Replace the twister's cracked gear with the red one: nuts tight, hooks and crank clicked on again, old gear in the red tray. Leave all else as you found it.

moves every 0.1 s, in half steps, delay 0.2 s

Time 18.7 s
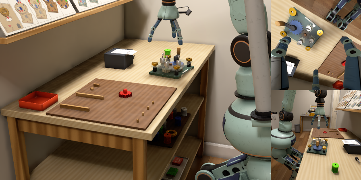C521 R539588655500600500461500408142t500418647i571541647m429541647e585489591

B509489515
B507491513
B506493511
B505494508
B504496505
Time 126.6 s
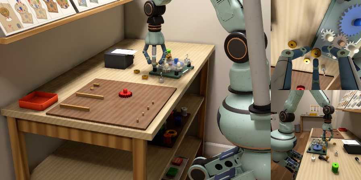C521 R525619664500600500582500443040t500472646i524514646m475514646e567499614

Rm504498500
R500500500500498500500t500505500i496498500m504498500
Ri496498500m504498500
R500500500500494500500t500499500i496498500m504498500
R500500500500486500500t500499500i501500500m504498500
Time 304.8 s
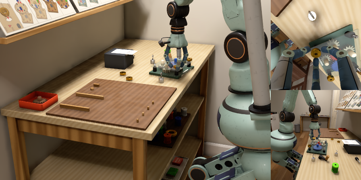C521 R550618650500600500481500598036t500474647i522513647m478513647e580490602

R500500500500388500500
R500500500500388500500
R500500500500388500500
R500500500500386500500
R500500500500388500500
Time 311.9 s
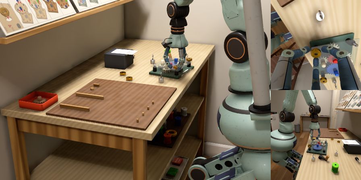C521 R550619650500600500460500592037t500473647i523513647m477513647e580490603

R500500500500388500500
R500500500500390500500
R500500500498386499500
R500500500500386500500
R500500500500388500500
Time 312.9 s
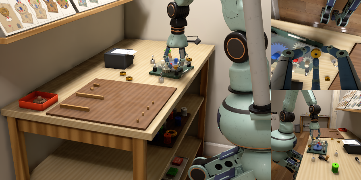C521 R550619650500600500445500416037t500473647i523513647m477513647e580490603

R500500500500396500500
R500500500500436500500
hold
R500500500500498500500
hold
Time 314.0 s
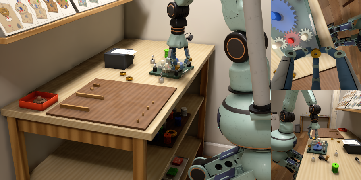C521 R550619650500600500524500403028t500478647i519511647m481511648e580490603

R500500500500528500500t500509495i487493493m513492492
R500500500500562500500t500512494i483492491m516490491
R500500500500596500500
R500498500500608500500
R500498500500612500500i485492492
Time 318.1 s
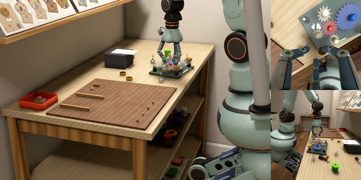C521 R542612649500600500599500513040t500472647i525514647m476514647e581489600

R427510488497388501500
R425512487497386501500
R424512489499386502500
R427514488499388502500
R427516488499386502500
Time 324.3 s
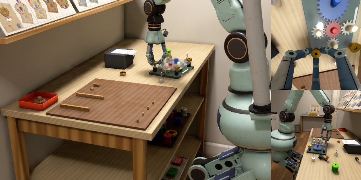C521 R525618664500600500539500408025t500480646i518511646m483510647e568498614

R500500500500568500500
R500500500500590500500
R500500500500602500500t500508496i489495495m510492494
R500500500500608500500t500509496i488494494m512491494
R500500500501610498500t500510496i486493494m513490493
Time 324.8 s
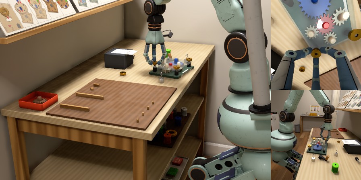C521 R525618664500600500496500400025t500480646i518510646m483510647e568498614

R500500500501610498500
R500500500500608500500i486494494
R500500500500610500500
R500500500500608500500
R500500500500608500500
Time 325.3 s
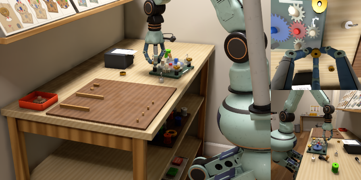C521 R525618664500600500412500453024t500480646i518509646m483510646e568498614

R500500500500610500500
R500500500500608500500
R498500499502610501500
R498500499502608501500
R500498500500608500500
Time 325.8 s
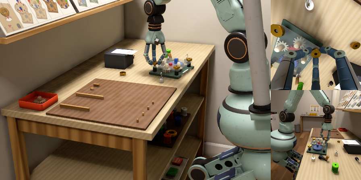C521 R525618664500600499415500552024t500480646i518509646m483509646e568498614

R500498500500608500500
R498500499500610500500
R498500499500610500500
R500498500500608500500
R500498500500608500500
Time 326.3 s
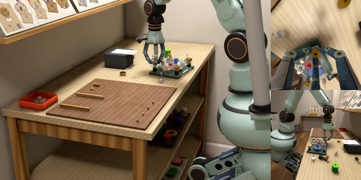C521 R525618664500600500502500600024t500480646i517510646m482509647e568498614

R498500499500608500500
R498500499502610501500
R500498500503608499500
R499498502500610500500
R499500502500610500500
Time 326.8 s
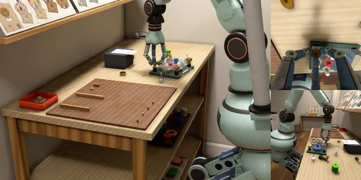C521 R525618664500600500587500549024t500480646i517510646m482509647e568498614

R500498500500610500500
R500498500500600500500
R500500500500564500500
hold
Rt500509496i489494495m511492494
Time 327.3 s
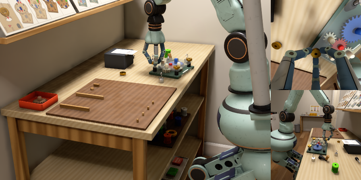C521 R525618664500600500588500452024t500480646i518510646m483510647e568498614

R500498500501500498500t500507497i492496496m509494496
hold
R500498500500500500500t500508497i491495496m510493495
R500500500t500506497i492496496m508494496
Rt500502499i497499499m503498499
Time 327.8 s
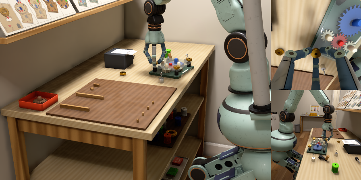C521 R525618664500600500582500443025t500480646i518510646m482510647e568498614

R500500500500496500500t500499500i501501500m499500500
R500498500500486500500t500497500i503502500m497502500
R500500500500470500500t500495500i504502500m496502500
R500500500500436500500
R500500500500404500500t500498500m497502500
R500500500500392500500t500499500
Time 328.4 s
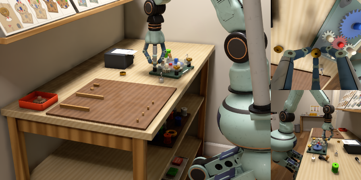C521 R525618664500600500588500453031t500476646i521512646m480511647e568498614

R500500500500390500500
R500500500500390500500
R500500500498386499500
R500500500498388499500
R500500500499388502500
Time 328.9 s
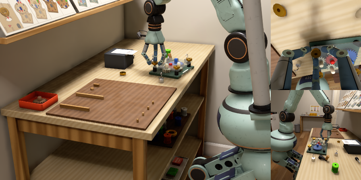C521 R525618664500600501587500549037t500474646i523513647m477513647e568498614

R500500500499388502500
R500500500500386500500
R500500500500386500500
R500500500500390500500
R500500500500388500500
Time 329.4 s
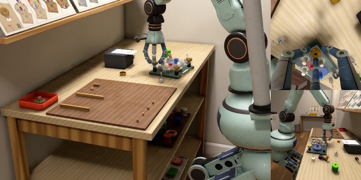C521 R525618664500600500497500600037t500474646i523513647m477513647e568498614

R500500500500388500500
R500500500500388500500
R499500502501386498500
R499500502501386498500
R500500500498390499500
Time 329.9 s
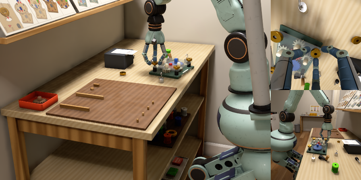C521 R525618664499600500411499546037t500474646i523513647m477513647e568498614

R501500498498386499500
R500500500500388500500
R500500500500386500500
R500500500500386500500
R500500500500388500500
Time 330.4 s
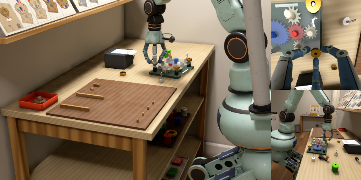C521 R525617664500600500417500444037t500474646i523513647m477513647e568498614

R500500500500390500500
R500500500500388500500
R500500500500396500500
R500500500500436500500
R500500500500478500500
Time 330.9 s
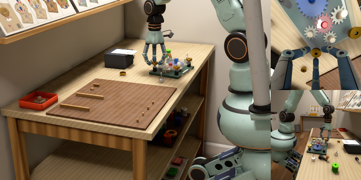C521 R525617664500600500511500401037t500474646i523513647m477513647e568498614

hold
hold
R500500500500502500500t500504500i495498500m506497499
hold
R500500500500504500500t500504500
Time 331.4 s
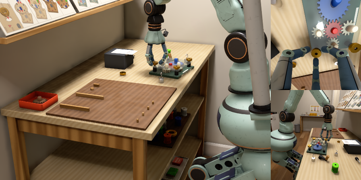C521 R525617664500600500539500408037t500474646i523513647m477513647e568498614

R500500500500506500500t500504500i495497500m504497500
R500500500500512500500t500504500i500500499m499500500
R500500500500526500500t500504500i500500499
R500502500500562500500t500503498i493497497m506497497
R501502498500596500500t500506497i487494495m511494495
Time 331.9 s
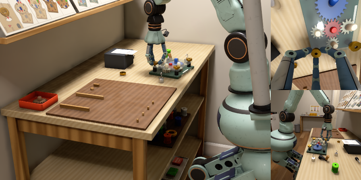C521 R525617664500600500534500406027t500479647i519511647m482511647e568498614

R501500498500608500500t500510495i483491492m515491493
R500500500500612500500i485492493
R500500500500614500500m513493494
R500500500500612500500i485493494
R500500500500614500500
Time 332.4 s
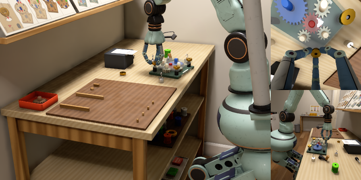C521 R525618664500600500451500413024t500480646i518509646m483509646e568498614

R500500500500612500500
R500500500500612500500
R500500500500614500500
R500500500500612500500
R498500499500612500500
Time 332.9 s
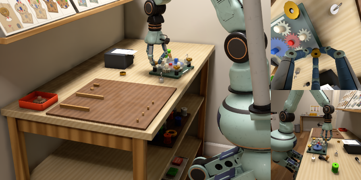C521 R525618664500600500400500502024t500480646i518509647m483509646e568498614

R498500499500614500500
R500500500500612500500
R500500500500612500500i487493493m515494493
R500500500500612500500
R500500500500612500500
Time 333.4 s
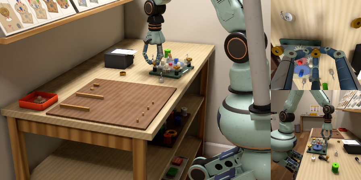C521 R525618664500600500454500589024t500480646i517510647m482509646e568498614

R498500499501614498500
R497500501501612498500
R499500502502612501500
R500500500502614501500
R500500500500614500500
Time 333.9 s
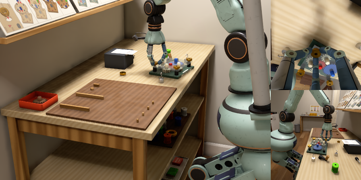C521 R525618664501600500556500583024t500480646i518510646m482510646e567498614

R499500502500614500500
R499500502500612500500
R500500500502614501500
R500500500500606500500
R500500500500566500500
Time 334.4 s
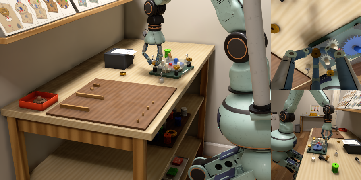C521 R525618664500600500600500490024t500480646i518510646m483510646e568498614

R499500502501522498500
hold
R500500500
Rt500507497i489495496m510494496
Rt500503499i496498499m504498499
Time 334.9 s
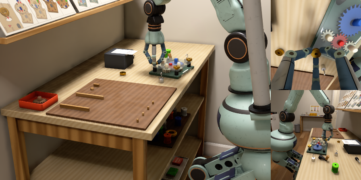C521 R525618664500600500582500443024t500480646i518510646m483510646e567498614

R500500500500496500500t500499500i501500500m499501500
R500500500500486500500t500497500i503501500m498502500
R500500500500470500500t500495500i504502500m496502500
R500500500499436502500
R500500500499404502500m497501500
R500500500500390500500i501501500m498501500
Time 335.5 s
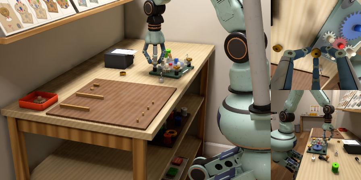C521 R525618664500600500591500459032t500476646i521512647m480512647e568498614

R500500500500386500500t500499500
R500500500500388500500
R502500501500390500500
R500500500500388500500
R500500500500388500500
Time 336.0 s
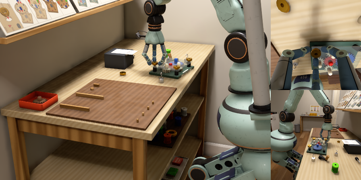C521 R525618664500600500581500559036t500474646i523513647m477513647e568498614

R500500500498386499500
R500500500498388499500
R500502500500388500500
R500500500500388500500
R500500500500386500500
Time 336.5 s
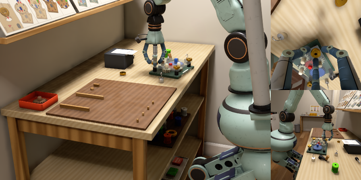C521 R525618664500600500487500599036t500474646i523513647m477513647e568498614

R500500500500388500500
R500500500498386499500
R499500502498388499500
R500500500500388500500
R500500500500390500500
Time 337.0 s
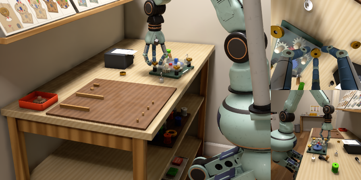C521 R525618664500600500406500535036t500474646i523513647m477513647e568498614

R500500500500386500500
R500500500500388500500
R500500500500390500500
R500500500500386500500
R500500500500386500500
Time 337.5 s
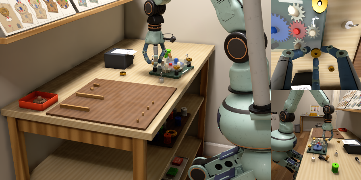C521 R525618664500600500424500435036t500474646i523513647m477513647e568498614

R500500500500388500500
R500500500500388500500
R500500500500398500500
R500500500500436500500
R500500500500476500500
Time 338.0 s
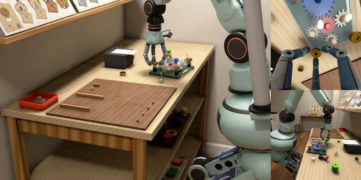C521 R525618664500600500521500402036t500474646i523513647m477513647e568498614

hold
hold
R500500500500502500500t500504501i495497500m505498500
R500500500500504500500
Rt500505500i494497500m505497500
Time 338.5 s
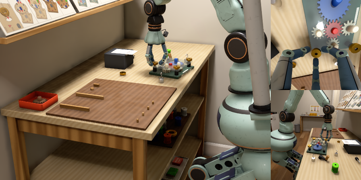C521 R525618664500600500539500408036t500474646i523513647m477513647e568498614

R500500500500504500500t500506500m505497500
R500500500500514500500t500506499i499500499m501499499
R500500500500528500500t500502499i495498498m503498498
R500502500500562500500t500505497i489495495m508495496
R501502498500594500500t500508496i486493494m511493495
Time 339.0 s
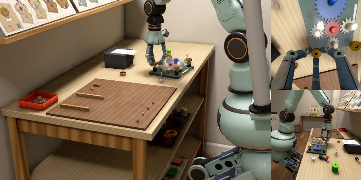C521 R525618664500600500531500405027t500480648i520511648m481511647e568498614

R500500500500610500500m511493495
R500500500500614500500t500510496i486493494m512493494
R500500500500614500500t500511495i485492493m514492493
R498500499500612500500i484492492
R498500499500614500500
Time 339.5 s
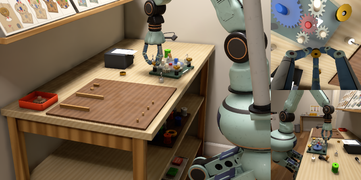C521 R525618664500600500443500418024t500480647i518510647m482510646e568498614

R500500500500614500500
R500500500500610500500
R500500500500612500500
R498500499500614500500
R498500499500612500500
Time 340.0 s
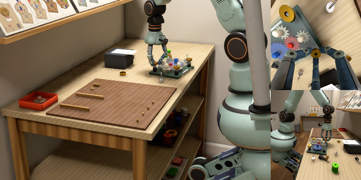C521 R525618664500600500401500512024t500480647i518509647m482510646e568498614

R499500502500614500500
R500500500500612500500
R500500500500612500500
R500500500500614500500
R500500500500614500500
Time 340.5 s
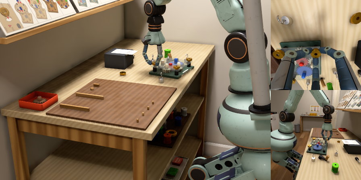C521 R525618664500600500463500593024t500480646i517510647m482510646e567498614

R500500500500612500500
R500500500503614499500
R500500500503612499500
R500500500500612500500
R500500500500612500500
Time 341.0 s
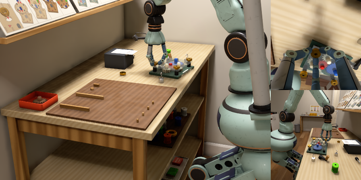C521 R525618664500600500565500576024t500480646i517510647m482510646e567498614

R500500500500612500500
R500500500502612501500t500512495i486492493m515493493
R500500500500612500500
R500500500500604500500
R500500500500566500500
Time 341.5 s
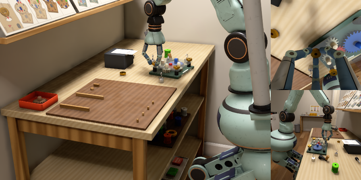C521 R525618664500600500598500479024t500480646i518509647m483510646e567498614

hold
Rt500510496i487494494m512493495
Rt500508497i489495496m510494496
Rt500506498i491496497m507495497
Rt500502499i497498499m503498499
R500500500500496500500t500499500i501500500m499501500
R500500500500486500500t500497500i503501500m498502500
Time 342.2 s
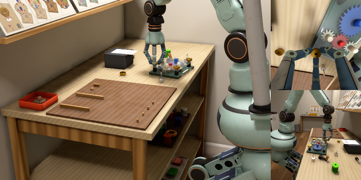C521 R525618664500600500582500443025t500480647i518510647m483510647e568498614

R500500500500470500500t500495499i504502499m496503499
R500500500500438500500t500495499i505503499m496503499
R500500500500404500500t500497500i503503500m497502500
R500500500500392500500i501502500
R500500500500388500500m499500500
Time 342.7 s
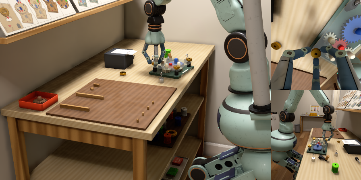C521 R525618664500600500595500468034t500475646i522512647m479513646e568498614

R500500500500386500500
R500500500500388500500
R500500500500386500500
R500500500498386499500
R499500502498388499500
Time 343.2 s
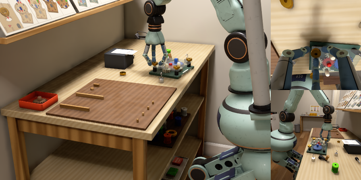C521 R525618664500600500575500566037t500474647i523513647m477513646e568498614

R499500502500388500500
R500500500500390500500
R501500498498388499500
R500500500498388499500
R500500500499386502500
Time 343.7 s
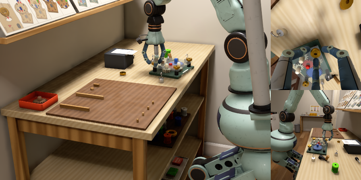C521 R525618664500600501476500597037t500474647i523513647m477513646e567498614

R500500500499388502500
R500500500500388500500
R500500500501388498500
R500500500500388500500
R500500500500390500500
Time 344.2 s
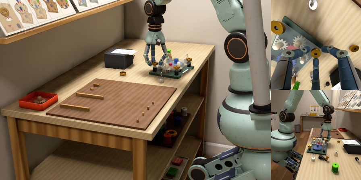C521 R525618664500600500403500526037t500474647i523513647m477513646e568498614

R500500500500388500500
R500500500500386500500
R500500500500386500500
R500500500500386500500
R500500500500388500500
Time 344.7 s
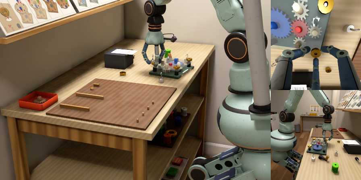C521 R525618664500600500431500427037t500474647i523513647m477513646e568498614

R500500500500386500500
R500500500500394500500
R500500500500436500500
R500500500500478500500
R500500500500496500500
